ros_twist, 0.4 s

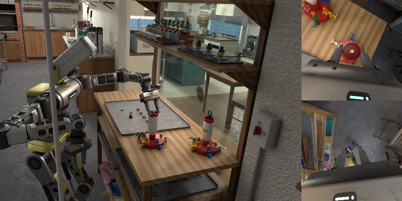R 297 -362 101, 0 0 -100, -50 -87 0, 37. L 571 79 206, 36 -38 -85, -73 -69 0, 52. Base. Camera 736 -1314 796, -12 93 -35, 99 15 5

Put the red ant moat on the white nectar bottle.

right_twist: {linear: {x: 0.000, y: 0.000, z: 0.000}, angular: {x: 0.00, y: 0.00, z: 0.00}}
right_gripper: {position: 0.037}
left_twist: {linear: {x: 0.000, y: 0.000, z: -0.001}, angular: {x: 0.00, y: 0.00, z: 0.00}}
left_gripper: {position: 0.067}
cmd_vel: {linear: {x: 0.000, y: 0.000}, angular: {z: 0.000}}
